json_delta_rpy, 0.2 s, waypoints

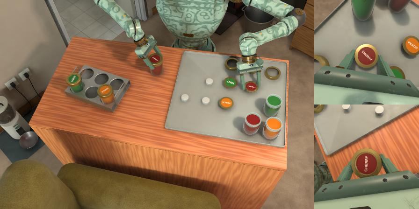R 497 -101 84, 15 49 -86, 96 -28 1, 74. L 523 371 23, 53 23 -82, 39 -92 -1, 65. Base. Camera 1493 249 1297, -51 -20 -84, -23 97 -9

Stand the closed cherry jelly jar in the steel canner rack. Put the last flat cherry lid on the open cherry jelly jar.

{"right": {"position": {"x": -0.2, "y": -0.5, "z": 6.5}, "rotation": {"roll": 0.0, "pitch": 0.2, "yaw": -0.1}, "grip": 0.58}, "left": {"position": {"x": 1.4, "y": 0.7, "z": 9.4}, "grip": 0.54}, "base": {"forward": -0.1, "left": 0.0, "turn_left": 0.0}}
